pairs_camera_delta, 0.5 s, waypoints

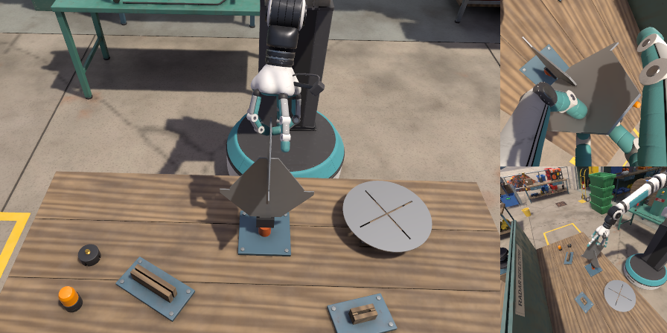R 42 -71 916, -12 94 31, -99 -12 -2, 1, tips 0 -8 132, 91 -29 145, 6 7 134, -6 7 133, -89 -29 145. Base. Camera 976, 1 -67 -74

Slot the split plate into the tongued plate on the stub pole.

position x=+0 y=+45 z=+40 rotation rx=+1.1 ry=+0.3 rz=+0.4 grip=+11 thumb thumb_x=+0 thumb_y=+21 thumb_z=-21 index index_x=+0 index_y=+0 index_z=+0 middle middle_x=-9 middle_y=-20 middle_z=-20 ring ring_x=+11 ring_y=-21 ring_z=-24 little little_x=+0 little_y=+0 little_z=+0 | base forward=+0 left=+0 turn_left=+0.0
